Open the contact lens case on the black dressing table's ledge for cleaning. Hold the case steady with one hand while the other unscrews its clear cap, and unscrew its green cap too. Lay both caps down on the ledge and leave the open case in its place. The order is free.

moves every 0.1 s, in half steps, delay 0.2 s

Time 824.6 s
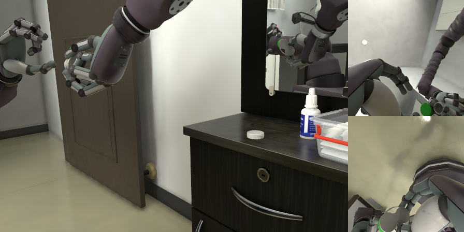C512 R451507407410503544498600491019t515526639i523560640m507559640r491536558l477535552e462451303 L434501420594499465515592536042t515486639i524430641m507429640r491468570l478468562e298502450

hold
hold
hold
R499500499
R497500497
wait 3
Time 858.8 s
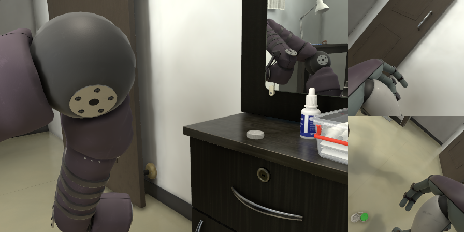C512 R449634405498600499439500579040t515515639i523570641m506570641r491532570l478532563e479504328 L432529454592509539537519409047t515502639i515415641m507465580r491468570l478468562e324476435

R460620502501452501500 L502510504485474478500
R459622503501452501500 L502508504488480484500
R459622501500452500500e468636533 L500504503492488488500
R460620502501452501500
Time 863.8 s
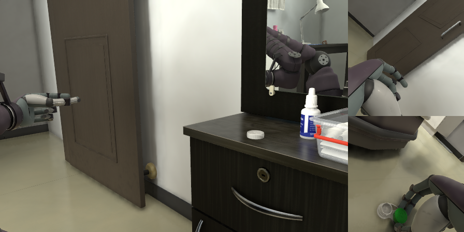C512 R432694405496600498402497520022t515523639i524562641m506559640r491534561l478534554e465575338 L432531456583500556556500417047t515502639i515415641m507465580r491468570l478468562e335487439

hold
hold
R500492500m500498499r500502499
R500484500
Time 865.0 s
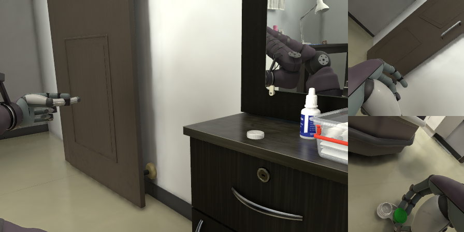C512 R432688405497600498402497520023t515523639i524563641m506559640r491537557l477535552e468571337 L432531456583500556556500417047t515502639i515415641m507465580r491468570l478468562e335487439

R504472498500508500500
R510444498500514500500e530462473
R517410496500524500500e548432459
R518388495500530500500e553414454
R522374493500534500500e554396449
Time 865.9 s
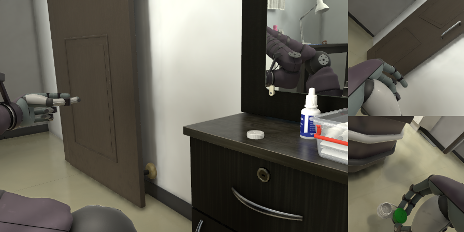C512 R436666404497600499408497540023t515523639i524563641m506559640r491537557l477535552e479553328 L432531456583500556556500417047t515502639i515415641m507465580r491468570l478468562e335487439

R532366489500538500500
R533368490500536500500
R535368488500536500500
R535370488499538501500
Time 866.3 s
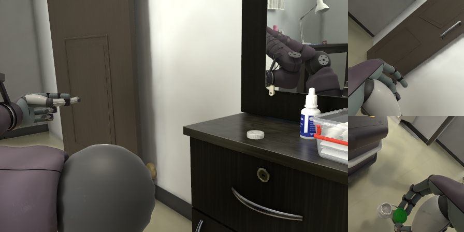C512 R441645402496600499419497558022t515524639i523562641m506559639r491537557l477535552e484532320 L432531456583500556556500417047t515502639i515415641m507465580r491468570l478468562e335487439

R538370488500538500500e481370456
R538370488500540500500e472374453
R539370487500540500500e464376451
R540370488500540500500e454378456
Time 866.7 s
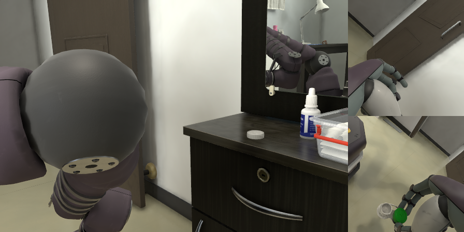C512 R447621400496600500435497576022t515524639i523562641m506559639r491537557l477535552e481505311 L432531456583500556556500417047t515502639i515415641m507465580r491468570l478468562e335487439

R543372488500540500500
R545374489500542500500
R546374488499544501500
R548374489499544501500
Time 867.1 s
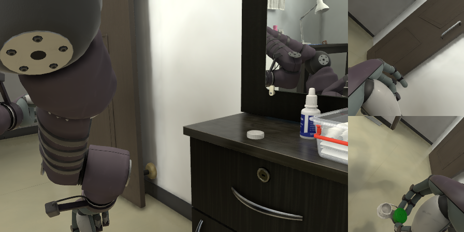C512 R454600399497600501454497589022t515524639i523562641m506559639r491537557l477535552e473485303 L432531456583500556556500417047t515502639i515415641m507465580r491468570l478468562e335487439

R548374489500546500500
R550378489500546500500
R552380490500548500500
R553386492500548500500
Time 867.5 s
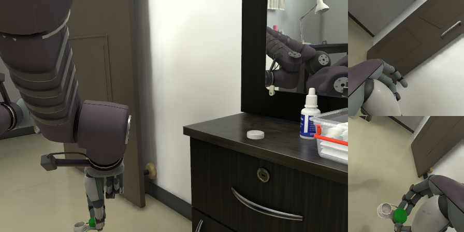C512 R462580397497600502477497597022t515524639i523562641m506559639r491537557l477535552e461468297 L432531456583500556556500417047t515502639i515415641m507465580r491468570l478468562e335487439

R554390495500548500500e415430490
R552396493499548499500t503513497m500497498
R554402495499548499500t503510498i499490497m500498499
R552408496500548500500
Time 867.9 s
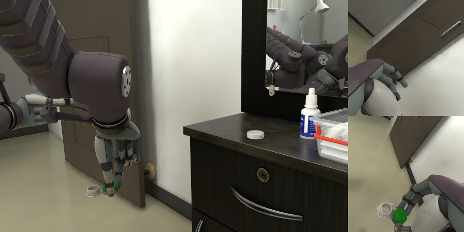C512 R471562396497600503504497600022t515524639i523562641m506559639r491537557l477535552e447456294 L432531456583500556556500417047t515502639i515415641m507465580r491468570l478468562e335487439

R552414499500548500500
R550420499500548500500
R551424500500548500500
R550430502500548500500
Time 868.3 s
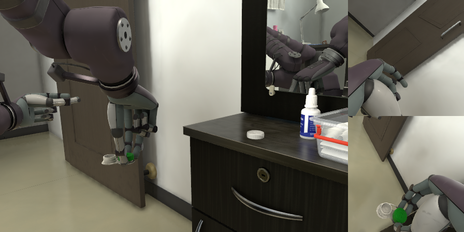C512 R479549395498600504527497596022t515524639i524562641m506559639r491537557l477535552e436450297 L432531456583500556556500417047t515502639i515415641m507465580r491468570l478468562e335487439

R550436502500548500500
R548444503499548499500
R548450503499550499500
R547454508499550499500
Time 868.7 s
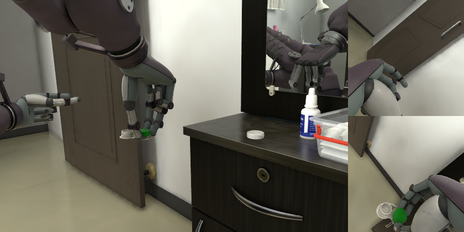C512 R487538396498600504552498585022t516524639i524562641m506559639r491537557l477535552e428445301 L432531456583500556556500417047t515502639i515415641m507465580r491468570l478468562e335487439

R547460508500550500500
R546464509501548499500t502512497i498489496
R546470512501550499500t502513497i498488496m500497499
R545474513501550499500t502514497e567534501
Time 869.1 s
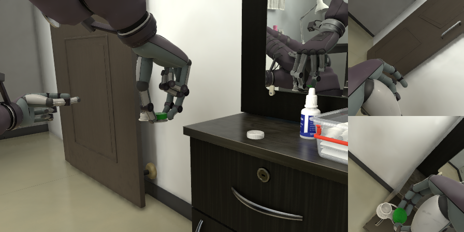C512 R496530397499600503575498566022t516524639i524562641m506559639r491537557l477535552e433447300 L432531456583500556556500417047t515502639i515415641m507465580r491468570l478468562e335487439

R546480515500548500500t502515497i497487496m500496499e574542508
R562486524500540500500t503516496e590554517
R580496534500530500500e601568532
R588516542499520499500i498487495e604576540
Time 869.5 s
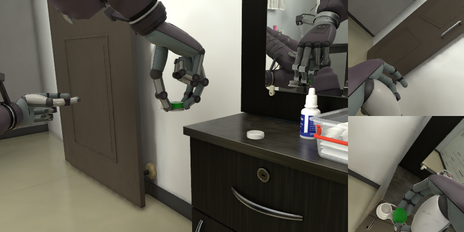C512 R503526399500600504589498546022t515524639i524562641m506559639r491537557l477535552e440451300 L432531456583500556556500417047t515502639i515415641m507465580r491468570l478468562e335487439

R584538544t502510498i499489496m500499499
R564554537t502512497m500498499
R541556526t502514497i498488496m500497499
R519542515t502516496i498487495
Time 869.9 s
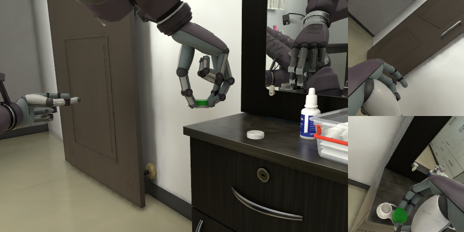C512 R516528405500600503594499533022t515524639i523562641m506558640r491537557l477535552e456462306 L432531456583500556556500417047t515502639i515415641m507465580r491468570l478468562e335486439

hold
R501506501t503516496m500496498
hold
hold
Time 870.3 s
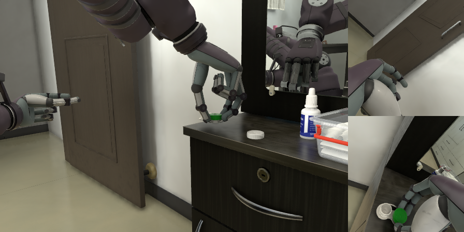C512 R521536408501600503595498533022t514524639i524562641m506558640r491537557l477535552e462468310 L432531456583500556556500417047t515502639i515415641m507465580r491468570l478468562e335486439

hold
Rt503511498i498490496m500499500
hold
R496496499
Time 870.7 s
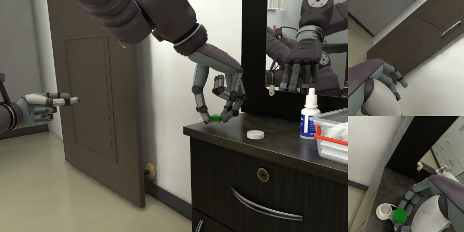C512 R521536408501600503595498533022t515524639i524562641m506558639r491537557l477535552e462468310 L432531456583500556556500417047t515502639i515415641m507465580r491468570l478468562e335486439

Ri498490497
hold
R499496499
hold
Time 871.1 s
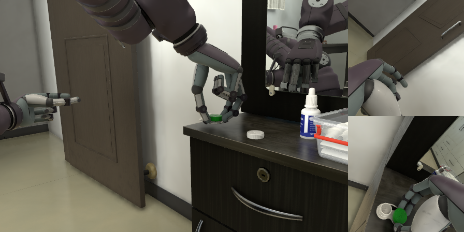C512 R521536408501600503595498533022t515523640i524562641m506558640r491537557l477535552e462468309 L432531456583500556556500417047t515502639i515415641m507465580r491468570l478468562e335486439

hold
R499500499
R499504499501500499500
R499510499
R497512500
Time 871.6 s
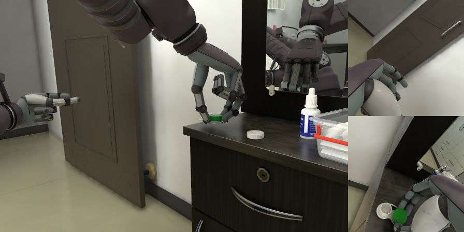C512 R521536408501600503595498533022t515523640i524562641m506559640r491537557l477535552e462468309 L432531456583500556556500417047t515502639i515415641m507465580r491468570l478468562e335486439

R497512500
R497508500
R497504500
hold
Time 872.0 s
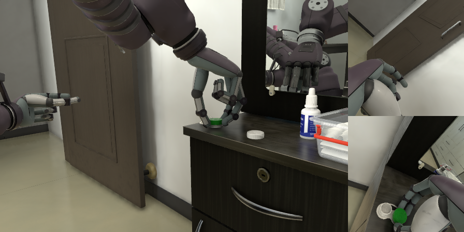C512 R521538408502600503595497533022t515523640i524562641m506559640r491537557l477535552e462468309 L432531456583500556556500417047t515502639i515415641m507465580r491468570l478468562e335486439

hold
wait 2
Rt502508498i499492497
Rt501503499i500497499m500499500
Rt500499500i500501500m500501500
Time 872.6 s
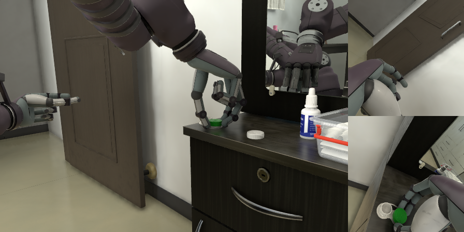C512 R521538408502600503595497533023t515523640i524562641m506559640r491537557l477535552e462468309 L432531456583500556556500417047t515502639i515415641m507465580r491468570l478468562e335486439

Rt500497500i500504500m500504500
Rt500495500i499505500m500506500
Rt500494500i500505500m500507500r500498505l501498504
Rt500496500i500502500r500496508l501497507
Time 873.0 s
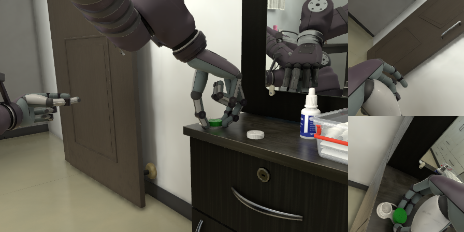C512 R521539408502600503595497533027t515521639i524565641m506561640r491537557l477535552e462468309 L432531456583500556556500417047t515502639i515415641m507465580r491468570l478468562e335486439

Rm500503501r500497509l501497507
Rt500501500i500499500r500498507l500499506
Rt500501500r500499505
hold
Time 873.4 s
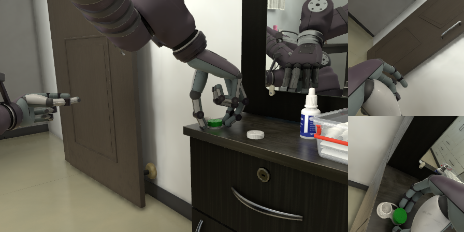C512 R521539408502600503595497533036t515516639i524568641m506567641r491533567l478532560e462469309 L432531456583500556556500417047t515502639i515415641m507465580r491468570l478468562e335486439

Rl500500501
Rr500500501
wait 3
R500498500503494500500
R499498501504488498500
R500498503506480500500
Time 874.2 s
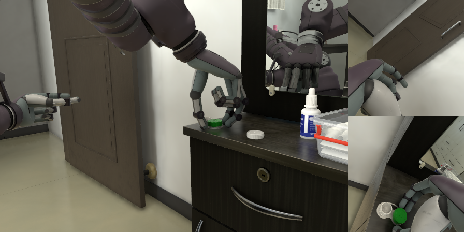C512 R521539408502600503595497533035t515517639i524567641m506567641r491532570l478532562e462468309 L432531456583500556556500417047t515502639i515415641m507465580r491468570l478468562e335486439

R500496503508476500500e505506477
R500496503508476500500
R499498501507480501500
hold
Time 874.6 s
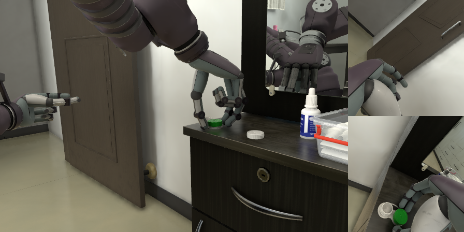C512 R521539409501600507591496542035t515517639i524567641m506567641r491532570l478532562e462469306 L432531456583500556556500417047t515502639i515415641m507465580r491468570l478468562e335486439

R499498501503494500500
hold
Rt500505500i500494500m500495500
hold
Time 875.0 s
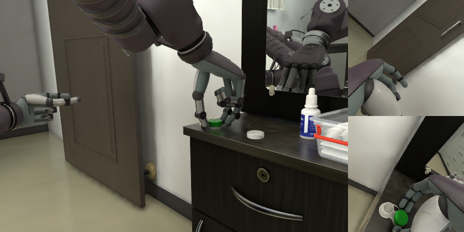C512 R521538409500600509587495548035t515517639i524567641m506567641r491532570l478532562e463469304 L432531456583500556556500417047t515502639i515415641m507465580r491468570l478468562e335486439

Ri500494500m500495500
Rt500504500i500501500m500496500
Rt500504499i499497499m500498499r500500499
Rt501510498i499494498m500496498r500500496l500500497
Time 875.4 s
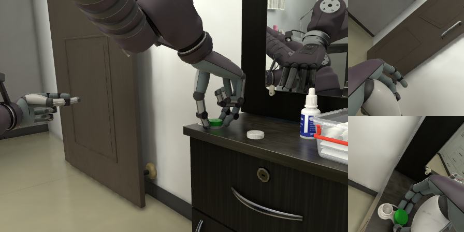C512 R521538410500600510587495549027t515521640i524563641m506562641r491532570l478532562e463469304 L432531456583500556556500417047t515502639i515415641m507465580r491468570l478468562e335486439

Rt501514497i499490497m500494497
Rr500500496
Rt502514497i498489497m500493497r500501496l500501497
Rt502514497
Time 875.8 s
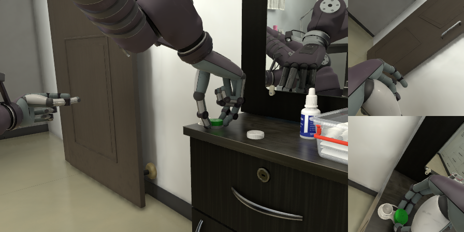C512 R521538410501600510587495548023t515523639i524562641m506560640r491532567l478532560e463469304 L432531456583500556556500417047t515502639i515415641m507465580r491468570l478468562e335486439

Rr500501497l500501497
Rt502515497r500501497l500501497
hold
Ri499491497r500501497l500501497
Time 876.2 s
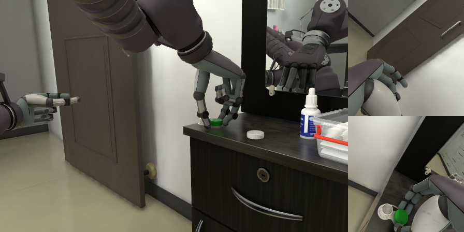C512 R521538410501600510587495548023t515523639i524561641m506560640r491533563l478533557e463469304 L432531456583500556556500417047t515502639i515415641m507465580r491468570l478468562e335486439

hold
Rm500494498r500501498l500501498
hold
Rr500502499l499501499
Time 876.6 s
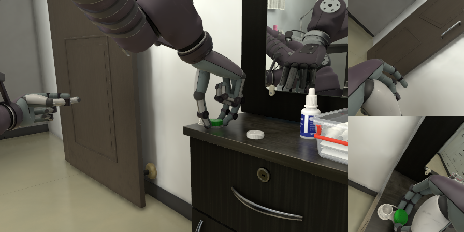C512 R521538410501600510587495548023t515523639i524561641m506560640r491535559l478534553e463469304 L432531456583500556556500417047t515502639i515415641m507465580r491468570l478468562e335486439

hold
L508500491
R494500497500502500500 L524502476500498500500
R493500496500506500500 L546504455
R491500495500508500500 L566506436e586532483
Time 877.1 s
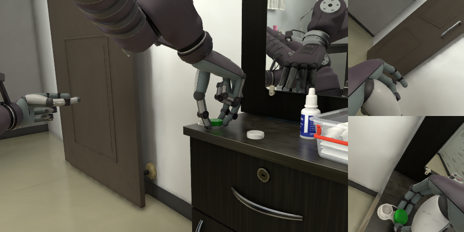C512 R521538410501600510587495548023t515523639i524561641m506560640r491537558l477535552e463469304 L433531455583500556556500417047t515502639i515415641m507465580r491468570l478468562e337487439

R493500493499508501500 L581506422500498500500e602534471
R491498492499508501500t503514497 L588508415e614514449
R491498492497510500500 L589510414500498500500e621492423
R491500492499510499500 L589508414500498500500e620476404
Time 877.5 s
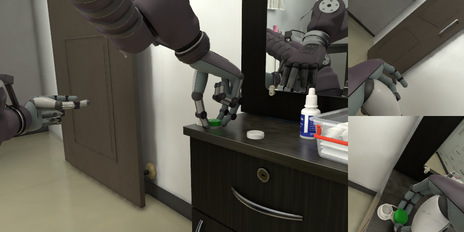C512 R521538409501599510589495545023t515523639i524561641m506560640r491537558l477535552e462468304 L442533447583500556556500417047t515502639i515415641m507465580r491468570l478468562e347491437

R490500493499508499500 L589508414e614470390
R491500495500506500500 L589508414500498500500e606476383
L589508414500498500500e599482376
R497500497500504500500 L589508414e590488371
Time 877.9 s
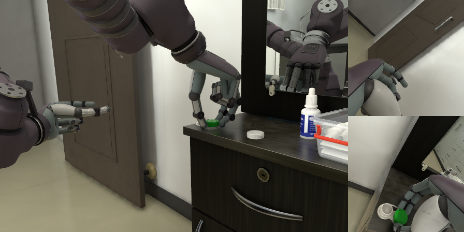C512 R519538408501600509591495541023t516523640i524561641m506559640r491537558l477535552e460467304 L458535432582500558558500418047t515502639i515415641m507465580r491468570l478468562e371487419

L591506415500498500500e581496369
L594506418499498501500e574516383
L598506424
L603506434
